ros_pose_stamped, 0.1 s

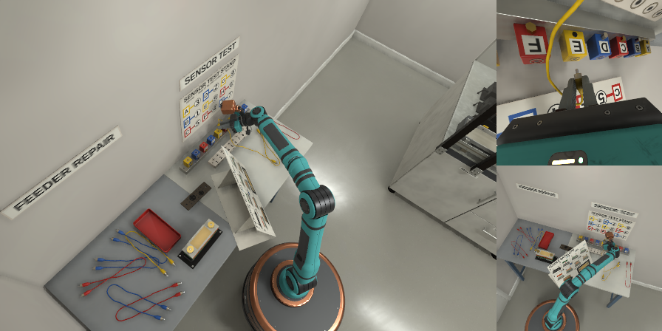R 893 -234 119, 69 55 -48, -62 78 0, 13. Camera 302 538 1339, 22 -48 -85, -77 -62 15
pose: {position: {x: 0.8926, y: -0.2345, z: 0.1193}, orientation: {x: -0.282, y: 0.813, z: 0.170, w: 0.481}}
gripper: {position: 0.0130}

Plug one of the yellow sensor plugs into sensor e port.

pose: {position: {x: 0.8923, y: -0.2349, z: 0.1054}, orientation: {x: -0.282, y: 0.813, z: 0.169, w: 0.481}}
gripper: {position: 0.0000}
